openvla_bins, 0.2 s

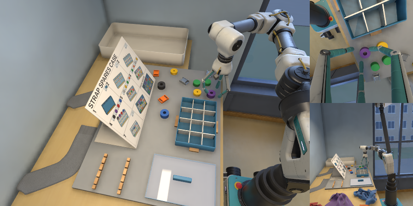R 294 -58 985, 3 61 79, -49 -68 55, 55, tips 0 -34 199, 30 17 199, -29 17 199. Base. Camera 816, -3 -61 -79

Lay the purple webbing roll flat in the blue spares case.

128 128 128 128 128 128 80 128 128 128 128 128 128 128 128 128 128 128 128
